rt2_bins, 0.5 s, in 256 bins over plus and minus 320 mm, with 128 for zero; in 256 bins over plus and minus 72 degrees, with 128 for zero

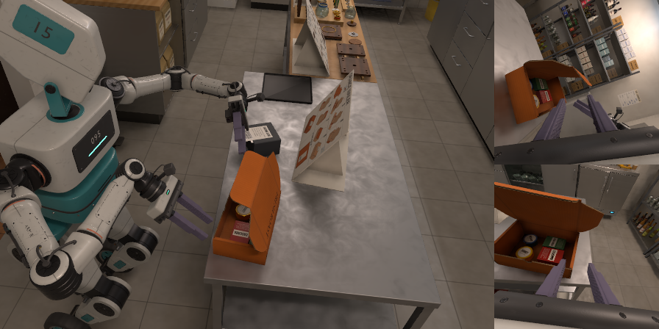R 523 -111 130, 75 6 -65, 9 -100 2, 50. L 539 185 209, 32 -94 -13, -19 -20 96, 50. Base. Camera 785 -789 1023, -16 73 -67, 96 26 5

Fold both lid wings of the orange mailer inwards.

0 140 114 151 110 132 180 155 133 141 140 182 90 85 156 128 128 128
